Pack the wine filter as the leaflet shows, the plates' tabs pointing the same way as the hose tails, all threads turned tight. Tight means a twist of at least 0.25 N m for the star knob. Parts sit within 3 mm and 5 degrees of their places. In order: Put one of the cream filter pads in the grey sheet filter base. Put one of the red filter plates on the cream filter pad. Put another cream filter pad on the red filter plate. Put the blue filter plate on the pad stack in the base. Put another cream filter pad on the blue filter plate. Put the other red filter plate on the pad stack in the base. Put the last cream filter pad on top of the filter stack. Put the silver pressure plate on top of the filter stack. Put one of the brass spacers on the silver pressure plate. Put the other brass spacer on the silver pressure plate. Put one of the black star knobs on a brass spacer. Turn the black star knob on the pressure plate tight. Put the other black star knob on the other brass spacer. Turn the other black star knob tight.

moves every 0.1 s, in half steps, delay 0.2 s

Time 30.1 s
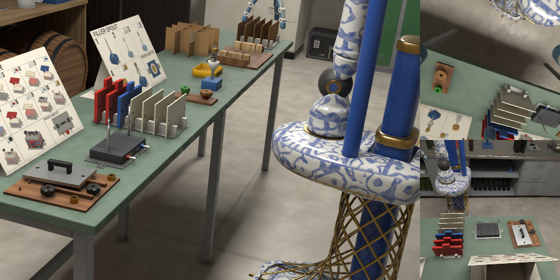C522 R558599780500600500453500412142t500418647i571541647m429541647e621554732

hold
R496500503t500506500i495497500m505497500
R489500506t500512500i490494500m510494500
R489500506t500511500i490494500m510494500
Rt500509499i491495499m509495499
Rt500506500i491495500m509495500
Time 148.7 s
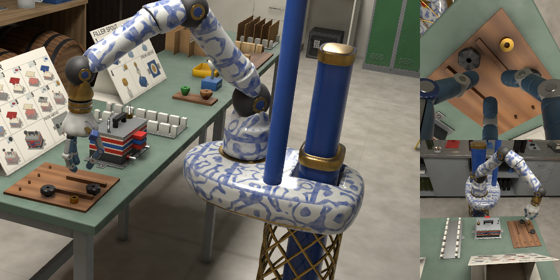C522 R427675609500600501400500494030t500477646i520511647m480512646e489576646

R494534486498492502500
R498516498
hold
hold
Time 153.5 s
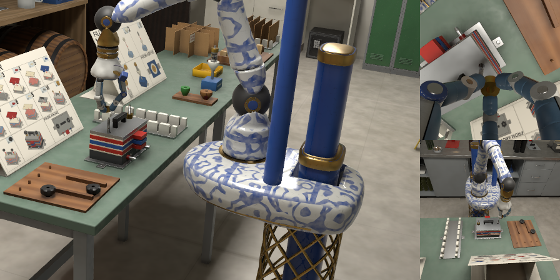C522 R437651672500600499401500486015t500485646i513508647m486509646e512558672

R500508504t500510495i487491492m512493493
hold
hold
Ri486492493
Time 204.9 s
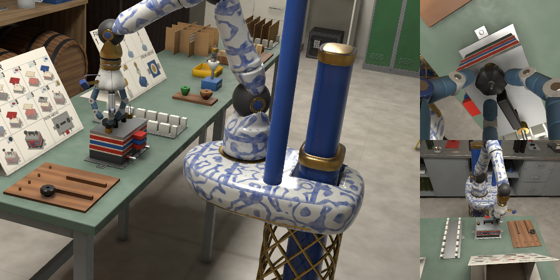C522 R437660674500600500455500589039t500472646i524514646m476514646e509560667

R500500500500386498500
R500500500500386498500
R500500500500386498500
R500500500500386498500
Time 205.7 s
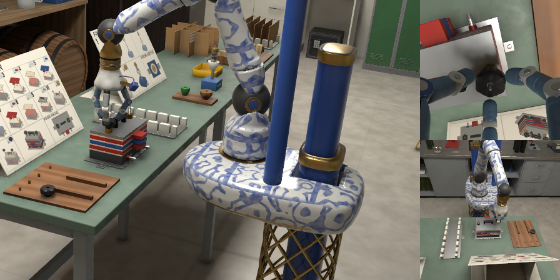C522 R437660674500600500421500438040t500472646i525514646m476514646e509559672

R500500498500386500500
R500500502500386498500
R500500502500386498500
R500500500500386500500
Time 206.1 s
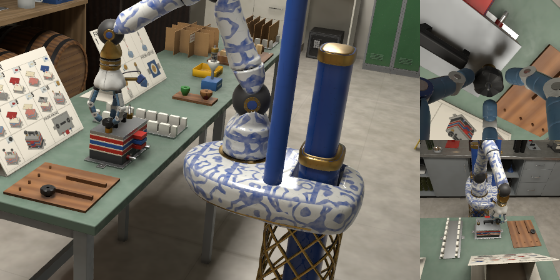C522 R437660674500600500498500400040t500472646i525514646m476514646e509559673

R500498500500386500500
R502498500500386500500
R500502500498394500500
R500506500500436500500
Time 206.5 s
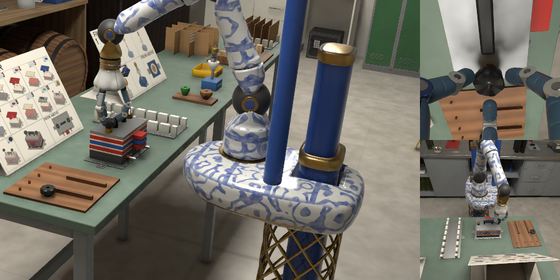C522 R437660674500600501576500435040t500472646i525514646m476514646e509559676

R500510500500478500500
hold
hold
hold
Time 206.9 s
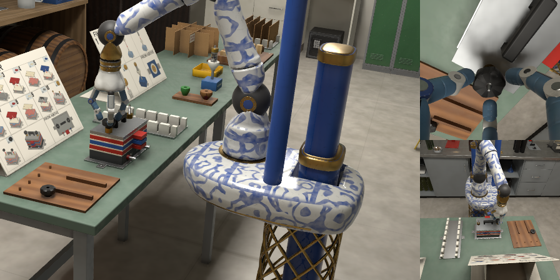C522 R437661674500600500596500470040t500472646i525514646m476514646e509560677

R500504500t500504500i496498500m504498500
R500508500500504500500
R500504500500516500500t500504500i496498500m504498500
R502500500500530500500t500498500i496498500m504498500
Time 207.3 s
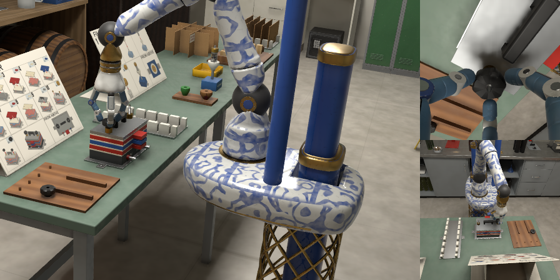C522 R437662674500600500595500469035t500474646i522513647m478513646e508560677

R502500500500538500500t500504499i495497498m504497498
R500502500500540500500t500513495i485492493m514491493
R500502500500538500500t500521491i477488487m521487487
R500502500500542500500t500516493i482491491m516489491
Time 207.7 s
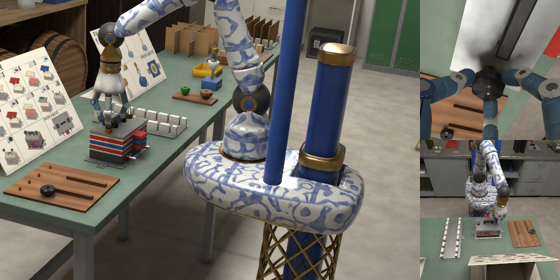C522 R437662674500600500584500445032t500474646i521511646m480512646e508560676

R500502500500566500500
R500502500500592500500t500516493i482490490m517488490
R502502500500602500500t500518492i479489488m520486488
R502502500500604500500t500520491i477487487m522485487
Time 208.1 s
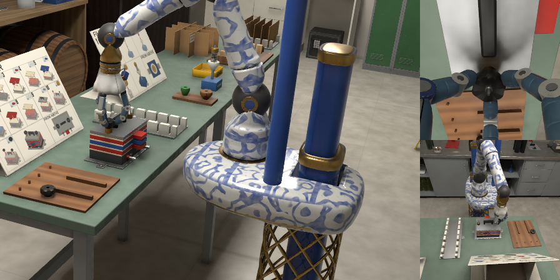C522 R437663674500600500546500411031t500475646i520511646m481512646e508560675

R502502502500606500500t500521490i476487486m524484485
R502502502500606500500i477486486
R502502502500606500500
R502500502500604500500
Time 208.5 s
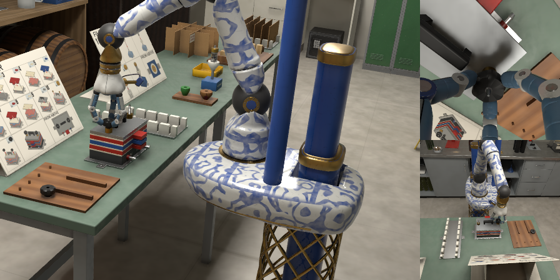C522 R437663673500600500468500405030t500476646i519512645m480512646e508560673

R504500502500604500500e498500482
R504502502500606500500
R504502500500606500500
R504500500500604500500
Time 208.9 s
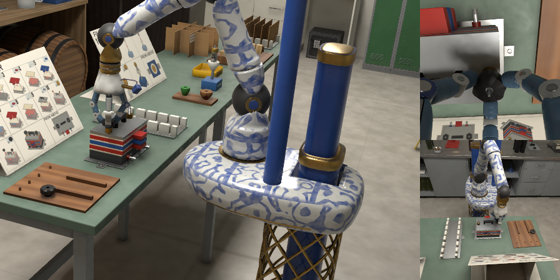C522 R437663674500600500409500458030t500476645i519512645m480512646e508560670

R504500500500604500500
R504502500500606500500
R504500500500604500500
R504500500500604500500
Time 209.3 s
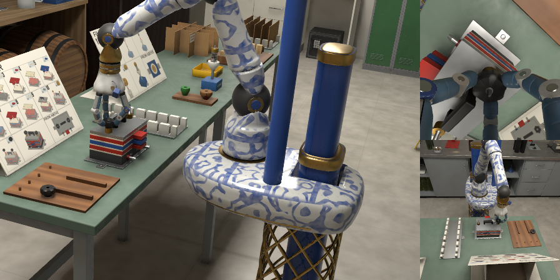C522 R437663674500600500407500537030t500476645i519512646m481512646e508560667

R504502500500606500500i476485486m523482485
R504500500500606500500
R504500500500604500500
R504500498500604500500
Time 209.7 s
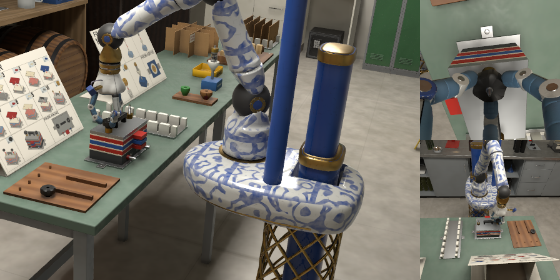C522 R437663674500600500463500593030t500476645i520512646m481512646e507560665

R504500498502606500500
R504500498502606500500
R502500500500604502500
R502500500500596502500
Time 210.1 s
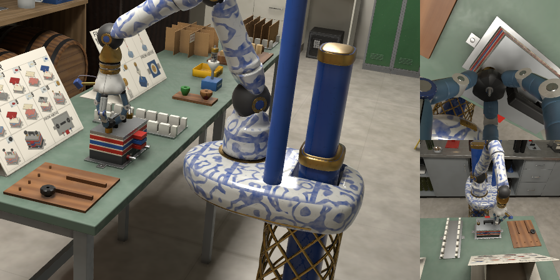C522 R437663674500600500542499591030t500476645i520511646m481512646e507561661

R502500500500560500500
Rt500520491m522482486
hold
hold
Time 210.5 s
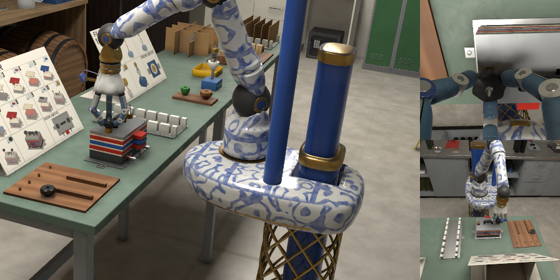C522 R437663674500600500578500562030t500476646i520511646m481512646e507561660

Rt500511496i487492494m512491494
R502496498t500501500i500500501m501500500
R502488498t500499500i501500500m500501500
R500480498500492500500t500499499i501501499m499501499
R500484500500452500500t500499499m499501500
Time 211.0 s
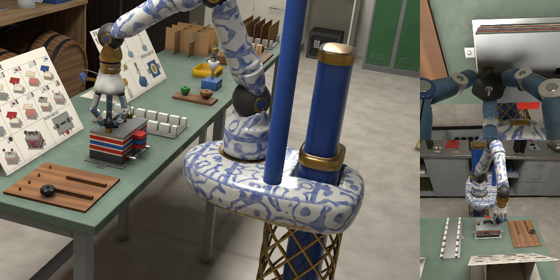C522 R437663674500600500578500563033t500474647i521512647m480512646e508561660

R500494500500408498500t500499500i502501500m497501500
R500500502500390498500i503502501m497501501e500500508
R500500500500386500500t500499501m497501501
R500500500500386500500
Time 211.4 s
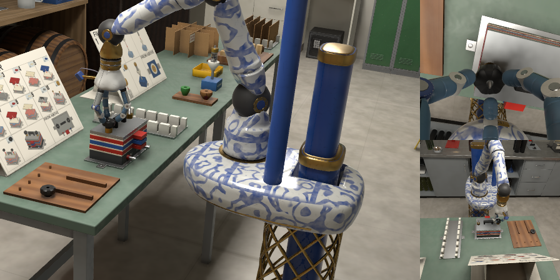C522 R437660674500600500540500591036t500473646i522512646m478513646e509560662

R500500502500386498500
R500500500500386498500m499501500
R500500498498386498500
R500500500498386498500
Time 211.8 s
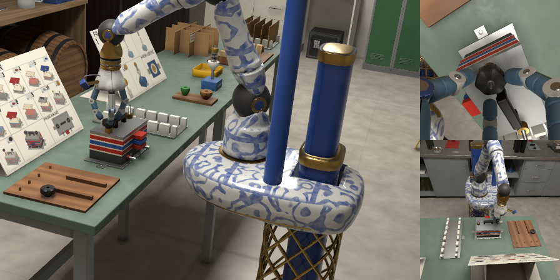C522 R437660674500600501455499589039t500472647i524514647m476514647e509560665

R500498502500386498500
R500498500500386500500
R500500500498386500500
R500500500498386498500
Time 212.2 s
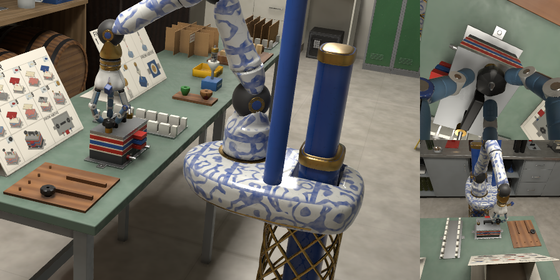C522 R437660674500600501402500522040t500472647i524514647m476514647e509559668

R500500500500384498500
R500500500500386500500
R500500500500388500500
R500500500500386498500
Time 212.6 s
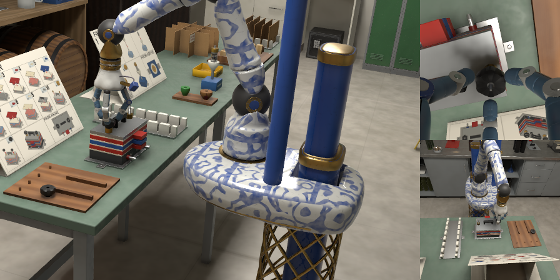C522 R437660674500600500421500438040t500472647i524514647m476514647e509559671

R500500500500386498500e498500502
R500500500500386500500
R500500498500384500500
R500500500500386500500
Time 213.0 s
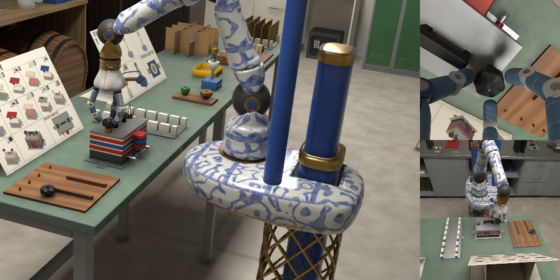C522 R437660674500600500498500400040t500472647i524514647m476514647e509559672

R500500500500386498500
R500498500500386498500
R500500502500394500500
R502506500498436500500
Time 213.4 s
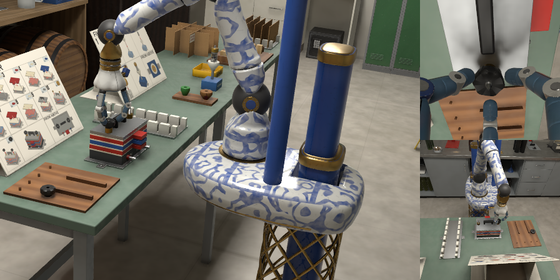C522 R437660673500600501576500435040t500472647i524514647m476514647e509559675

R502510500500478500500
hold
hold
hold
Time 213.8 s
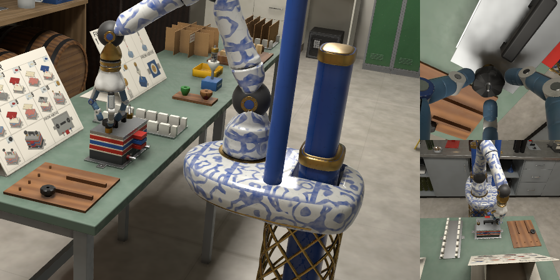C522 R438662674500600501596500471040t500472647i524514647m476514647e508560676

R500504500t500505500i496498500m504497500
R500508500500504500500
R500504500500518500500t500500499i496498500m504497500
R502502500500530500500t500499500i498499500m504497500
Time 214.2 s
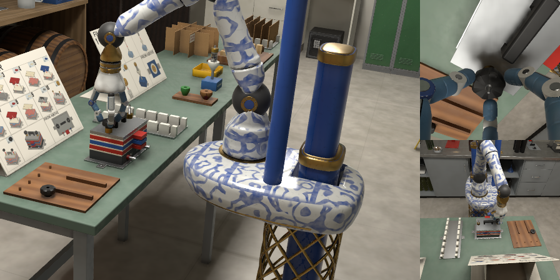C522 R437662674500600501595500469035t500474647i522513647m478513647e508560676

R500500500500536500500t500506498i494497498m505497498
R500500500500538500500t500516495i484492493m514492493
R500502500500540500500t500519493i480489490m518489490
R500502500500544500500t500517493i481489490m517488490
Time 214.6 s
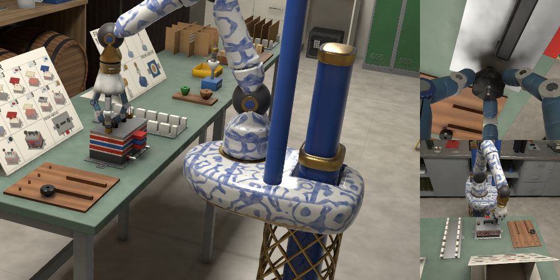C522 R437663674500600501584500446032t500474647i521512647m480512647e508560675

R502502500500566500500t500518493i481488489m518488490
R502502500500592502500t500519491i478487487m521486487
R502502500500602502500t500522490i476486485m523485485
R502502502500604500500t500523489i476485484m524484484
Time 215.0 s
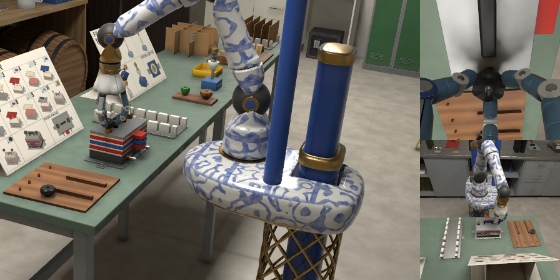C522 R437663674500600500546500411031t500475647i519511646m480512646e508560674

R502502502500604500500i476485485
R502502502500606500500m525484484
R502502502500606500500
R502502500500604500500t500521490i478483485
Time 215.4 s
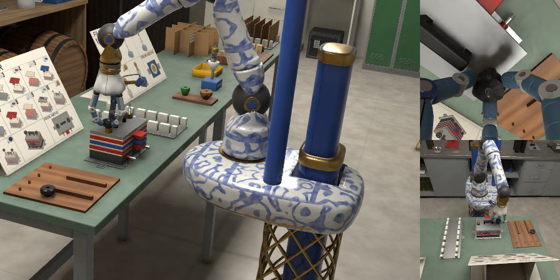C522 R437663674500600500468500405030t500476646i518512646m479512646e508560672

R502502502500604500500e498502482
R502502502500606500500
R504500502500606500500
R504500502500606500500
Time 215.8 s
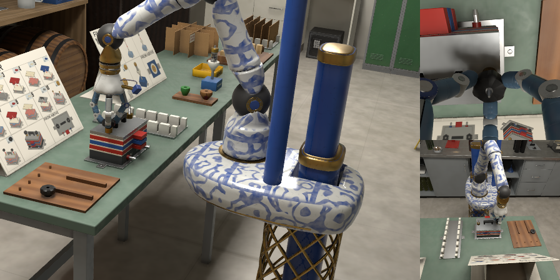C522 R437663673500600500409500458030t500476646i519512646m480512646e507560668

R504502500500604500500
R504502500500604500500
R504500500500606500500
R504500500502604500500
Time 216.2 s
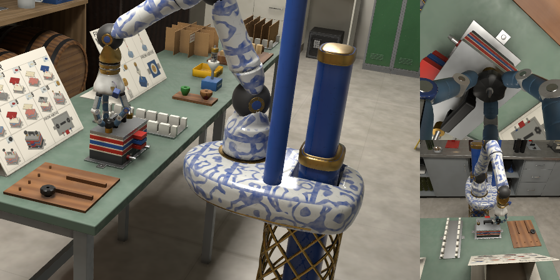C522 R437663674500600500407500537030t500477646i519512646m480513646e507560666

R504500500502604502500
R504500500500606502500
R504500500500606500500
R504500500500604500500
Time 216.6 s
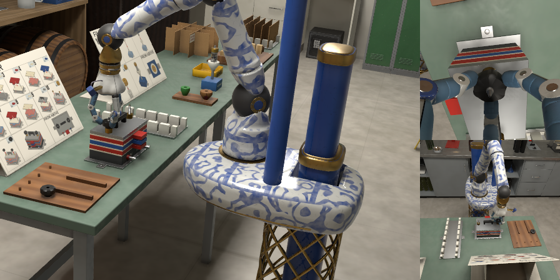C522 R437663674500600500463500593031t500476646i520512646m481513646e507561663

R502500500502604500500i474484485m523482485
R502500500502606500500e498504476
R502500500502604502500
R502500500500596502500
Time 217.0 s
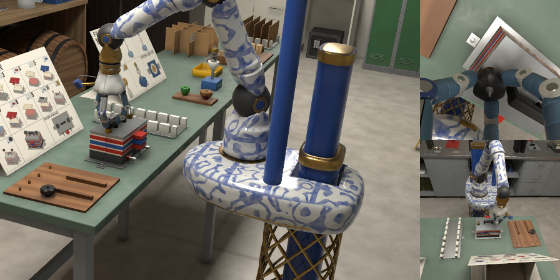C522 R437663674500600500542500591030t500476646i521511646m482513646e507561659

R502500500500560500500i474485484m522481485
hold
R500500500500504500500
hold
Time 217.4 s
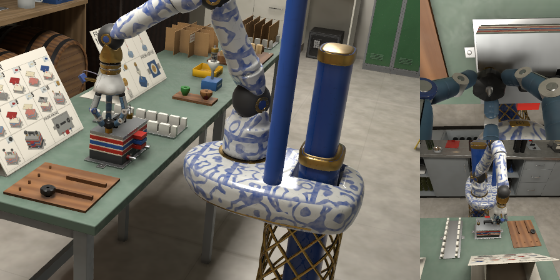C522 R437663674500600500578500563031t500476646i521510646m482512646e507562657

Rt500516493i479489489m517487490
Rt500506498i493496497m506495497
R500496500t500499500i501500500m499500500
R500488500t500499500m499500500
R500482500500494500500t500499500i501501500m499501500
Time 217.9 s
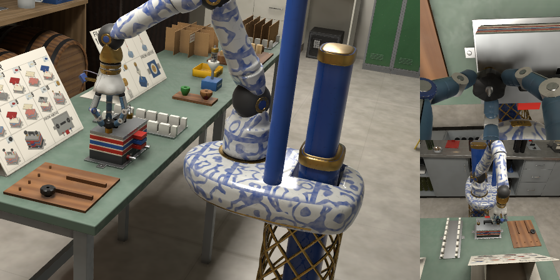C522 R437663674500600500578500562033t500474646i522511646m481513646e507562657

R500486500500456500500t500499500i501501500m499500500
R500494500500418498500m497501500
R500500500500402498500i502502500
R500500500500398498500t500499500i501502500m497501500
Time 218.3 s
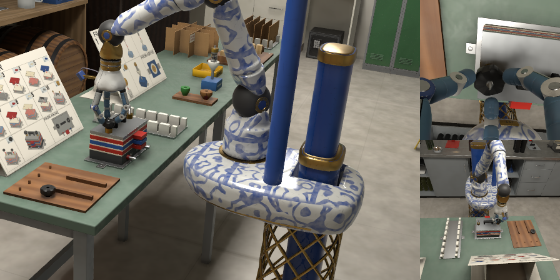C522 R437660674500600500554500584036t500473646i524512646m479514646e508561659

R500500500500398500500
R500500500500400500500m498500500
R502500502500400498500
R500500500498400498500
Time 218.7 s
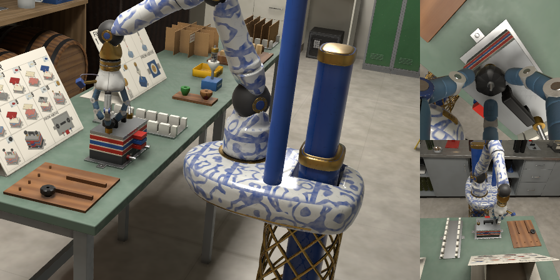C522 R437661674500600501478499598040t500472646i524514646m476515646e509560663

R500500500498398498500
R500500500500398500500
R500498500500398500500e502498504
R500500500500406498500
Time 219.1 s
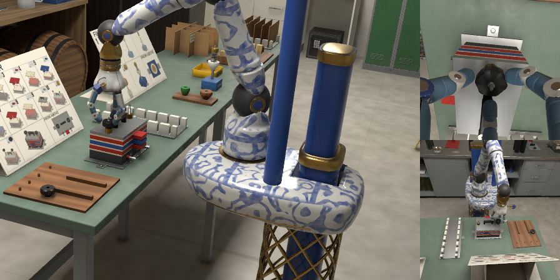C522 R437661674500600500416500554040t500472646i524514646m475514646e509560666

R500506500500444498500
R500510500500482500500
hold
R500502500
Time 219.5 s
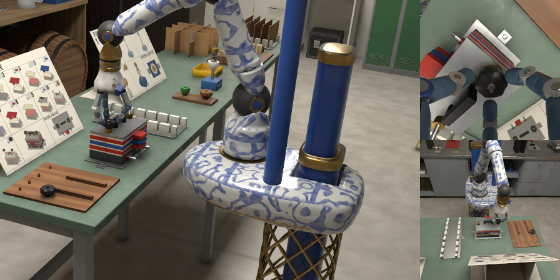C522 R437662674500600501401500511040t500472646i524514646m475514646e508560666

hold
hold
R502504500t500502500i498499500m501499500
R502506500500502500500t500505500i496498500m503498500
R500504500500516500500i496498500
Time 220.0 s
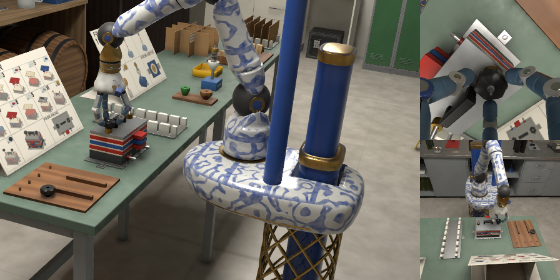C522 R437662674500600501401500512040t500472646i524514646m476514646e508560666

R500502500500532500500t500505500i500501500m504498500
R500500500500538500500t500505500i501501500m499500500
R500500500500538500500t500503499i494497498m504497499
R500502500500538500500t500510495i483491493m514491493
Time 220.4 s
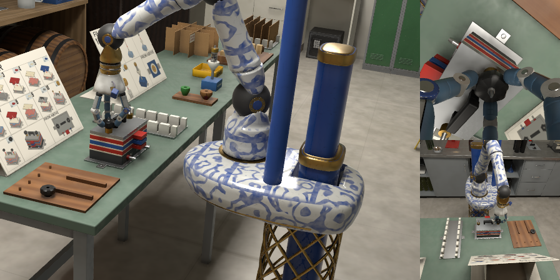C522 R438663674500600500405500531035t500477647i524513647m478514647e507560666

R500504500500542502500t500516492i477487489m521487489
R500502500500564502500i477490489
R498502500500588500500t500517492i475489487m520486489
R498502500500596500500t500519491i471489485m521485487
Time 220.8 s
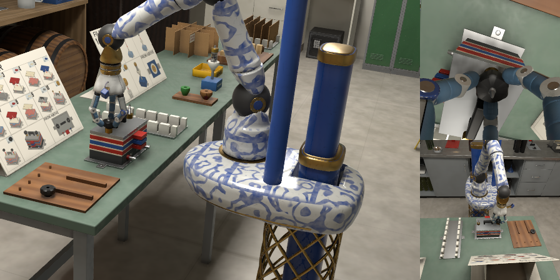C522 R438663674500600500423500564031t500478646i524510646m481513645e507560664

R500502502500600502500t500520490i470489484m522483486
R500502502500600502500i470490484
R500500502500600502500i469491484m521483487
R500500504500600500500i467496485m519480487
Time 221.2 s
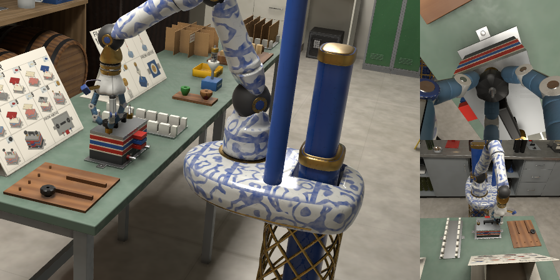C522 R438664673500600500487500599031t500478646i525506646m483515645e507561662

R500500504502596500500i466498485m517478487
R500500504502574500500i465500485m516477487e498504480
R502500504500548500500i465501484m516475486
R502500504500538500500
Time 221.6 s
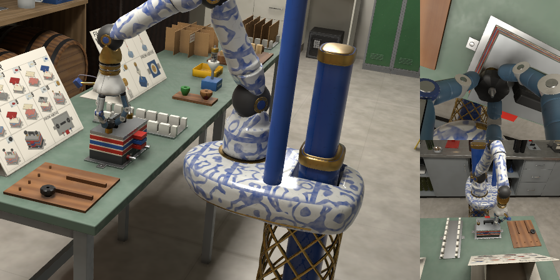C522 R437664673500600500551500586031t500478646i525504646m484516645e507561658

R500500502500498500500i465503485m516474486
Rt501520490m516473485
R502500502t501519490i465503484m516473485
hold
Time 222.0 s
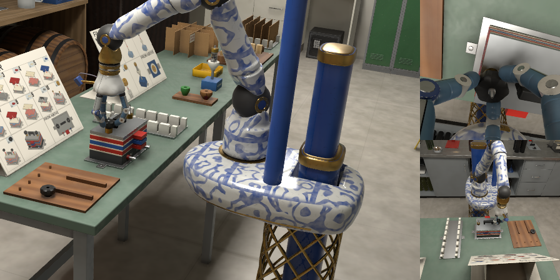C522 R437664673500600500556500583030t500479646i523506646m481515645e506562658

hold
R504498500t501517492i470498486m517478487
R504496500t500507497i488498496m508492496
R504492502t500499500i500501500m500501500
R504486502t500499500i500501500m499501500
R502468500t500499500i500502500m498501500
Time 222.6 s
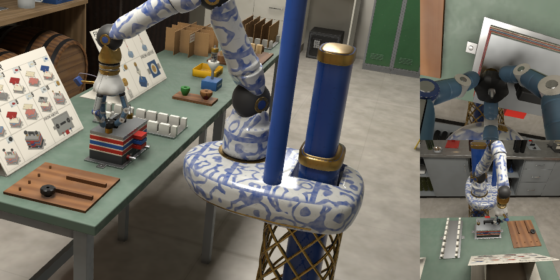C522 R437663673500600500556500583033t500477646i525506646m480514646e507562658

R498452496500498500500t500499500i500502500m498501500
R488454476500486500500t500494500i503504500m495502500
R476466454500470500500t500494500i503506500
R466486434500454500500t500495500i502506500
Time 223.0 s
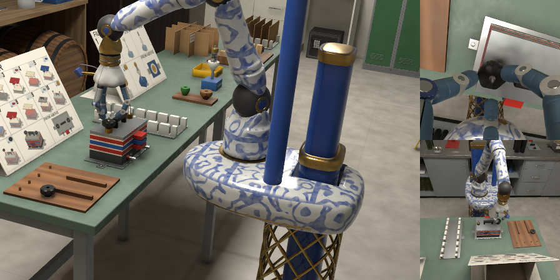C522 R436655671500600500553500585038t500474646i526509646m477515646e510560659

R461502424500440498500t500497500m498500500
R459508420500428498500
R459508420498422500500i500501500m499500500
R461508422498420502500m499500500
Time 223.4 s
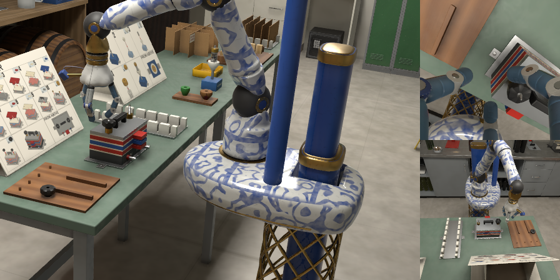C522 R428653655501600501511499599046t500469646i528515646m474516646e504563654

R461510422498418500500
R461518422498418500500
R461526422498418500500
R463534426498420500500
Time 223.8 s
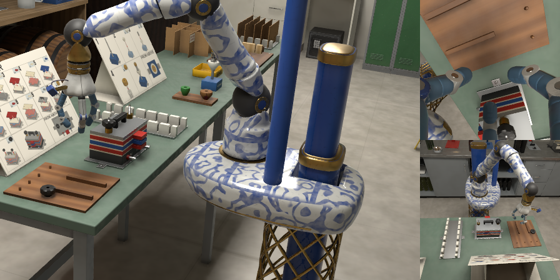C522 R420656637501600500450500586047t500469646i527515646m473516646e496570649

R465542430498420502500
R468552436498418502500
R470560440498418500500e460550476
R472562448498426500500
